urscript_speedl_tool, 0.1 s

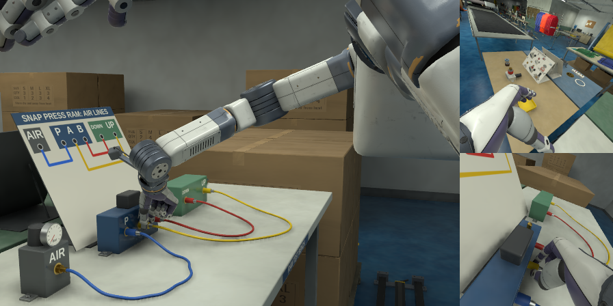R -207 338 1114, -32 94 12, 37 1 93, 0, tips 13 39 123, 15 62 127, 7 45 63, -10 43 56, -22 42 51. L -135 -58 384, -55 68 49, 59 -9 80, 96, tips 15 12 123, 21 -106 124, 4 -106 125, -13 -107 122, -28 -104 102. Base. Camera 387, 0 14 99, 100 0 0

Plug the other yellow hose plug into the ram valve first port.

speedl(in_tool([0.002, 0.013, -0.002, 0.00, 0.00, 0.00]), a=5) # right
rq_move(251) # right
set_thumb([-0.001, -0.031, -0.001]) # right
set_index([-0.005, 0.036, -0.005]) # right
set_middle([0.000, 0.000, 0.000]) # right
set_ring([0.000, 0.000, 0.000]) # right
set_little([0.000, 0.000, 0.000]) # right
speedl(in_tool([0.000, 0.000, 0.000, 0.00, 0.00, 0.00]), a=5) # left
rq_move(0) # left
set_thumb([0.000, 0.000, 0.000]) # left
set_index([0.000, 0.000, 0.000]) # left
set_middle([0.000, 0.000, 0.000]) # left
set_ring([0.000, 0.000, 0.000]) # left
set_little([0.000, 0.000, 0.000]) # left
set_base([0.000, 0.000, 0.00])
